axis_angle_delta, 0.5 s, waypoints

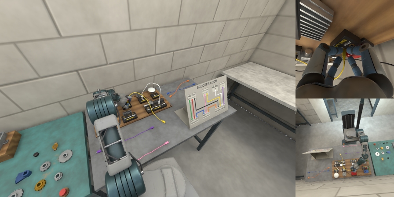R 686 -26 908, 40 -49 -78, 89 0 45, 28, tips 0 -20 155, 21 0 155, 0 26 157, -26 0 158. Base. Head -28 42. Camera 13 125 1554, 65 -34 -67, -46 -89 0

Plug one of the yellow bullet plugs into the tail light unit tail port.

position: -0.1 0.0 0.4; rotation: 0.27 0.96 0.00 0.5; gripper: 4.2; thumb: 0.0 -1.5 0.5; index: 1.4 0.0 0.5; middle: 0.0 0.0 0.1; ring: 0.0 0.0 0.0
base: 0.0 0.0 0.0
